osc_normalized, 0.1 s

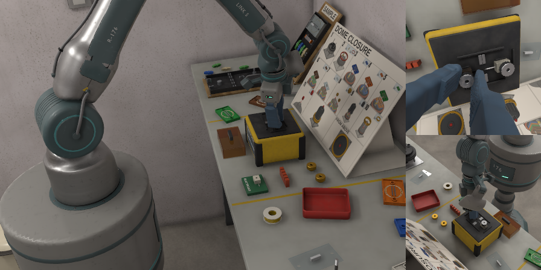R 566 87 118, 12 16 -98, 63 75 20, 18. Camera 40 -938 806, 24 81 -53, 93 -35 -10

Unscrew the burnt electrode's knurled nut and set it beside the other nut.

[-0.011, 0.004, 0.000, 0.001, -0.005, 0.341, 0.99]
